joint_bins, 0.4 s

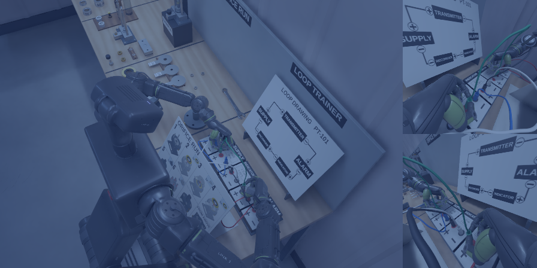R joints 63 65 -94 110 120 -20 0, 397 -126 85, -30 66 -69, 91 42 0, 2, tips 17 35 107, 18 58 108, 6 45 63, -10 43 56, -22 42 51. L joints 42 50 -63 106 95 -40 16, 399 54 88, -40 -60 -69, -84 54 1, 3, tips 17 -33 107, 19 -57 107, 7 -45 62, -10 -43 56, -22 -42 51. Torso joints 459. Base. Camera -23 -558 1294, 27 50 -82, 88 -48 -1

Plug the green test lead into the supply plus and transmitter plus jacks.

138 126 115 129 107 132 147 0 128 128 128 128 128 128 128 128 128 128 128 128 128 128 128 121 126 128 125 126 137 124 0 128 128 128 128 128 128 128 128 128 128 128 128 128 128 128 128 128 128 128
